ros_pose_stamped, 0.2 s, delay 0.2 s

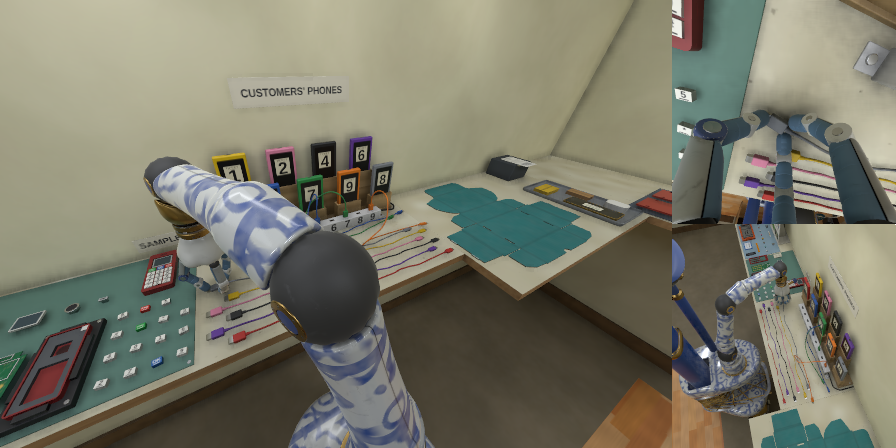R 442 201 16, 1 1 -100, -17 -99 -1, 21, tips 0 -26 146, 13 7 147, -13 7 147. Base. Head -26 35. Camera 19 112 416, 74 -36 -57, -44 -90 0
pose: {position: {x: 0.4420, y: 0.2010, z: 0.0162}, orientation: {x: -0.996, y: 0.086, z: -0.005, w: 0.004}}
gripper: {position: 0.0212}
thumb: {thumb_x: 0.0000, thumb_y: -0.0265, thumb_z: 0.1462}
index: {index_x: 0.0125, index_y: 0.0075, index_z: 0.1467}
middle: {middle_x: -0.0128, middle_y: 0.0074, middle_z: 0.1470}
base: {forward: 0.0000, left: 0.0000, turn_left: 0.000}
head: {pan: -0.456, tilt: 0.607}

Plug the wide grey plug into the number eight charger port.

pose: {position: {x: 0.4420, y: 0.2010, z: 0.0149}, orientation: {x: -0.996, y: 0.085, z: -0.004, w: 0.003}}
gripper: {position: 0.0037}
thumb: {thumb_x: 0.0000, thumb_y: -0.0159, thumb_z: 0.1422}
index: {index_x: -0.0005, index_y: -0.0002, index_z: 0.1390}
middle: {middle_x: 0.0017, middle_y: -0.0008, middle_z: 0.1388}
base: {forward: 0.0000, left: -0.0001, turn_left: 0.000}
